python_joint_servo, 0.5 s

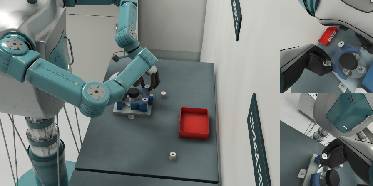R joints 73 17 -77 85 105 -98 -94, 368 -42 71, 0 0 -100, -96 28 0, 17, tips 15 31 124, 24 63 125, 6 63 125. L joints 90 30 -103 113 42 -65 78, 471 46 71, 1 0 -100, -94 35 -1, 18, tips 15 -30 124, 24 -62 125, 7 -63 125. Torso joints 344. Base. Camera 600 -1296 1062, -9 79 -61, 99 12 0
right.servo_j([1.276, 0.289, -1.337, 1.487, 1.832, -1.717, -1.645])
right.gripper.move(0.017)
right.move_thumb(0.015, 0.031, 0.124)
right.move_index(0.024, 0.063, 0.125)
right.move_middle(0.006, 0.063, 0.125)
left.servo_j([1.566, 0.516, -1.792, 1.980, 0.727, -1.141, 1.353])
left.gripper.move(0.018)
left.move_thumb(0.015, -0.030, 0.124)
left.move_index(0.024, -0.062, 0.125)
left.move_middle(0.007, -0.063, 0.125)
torso.move(0.344)
base.move(0.000, 0.000, 0.000)

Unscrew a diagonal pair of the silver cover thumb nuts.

right.servo_j([1.197, 0.479, -1.270, 1.716, 1.747, -1.409, -1.138])
right.gripper.move(0.025)
right.move_thumb(0.016, 0.026, 0.124)
right.move_index(0.024, 0.068, 0.126)
right.move_middle(0.006, 0.067, 0.125)
left.servo_j([1.690, 0.578, -1.929, 1.855, 1.147, -0.645, 0.555])
left.gripper.move(0.026)
left.move_thumb(0.015, -0.026, 0.124)
left.move_index(0.024, -0.066, 0.125)
left.move_middle(0.007, -0.066, 0.125)
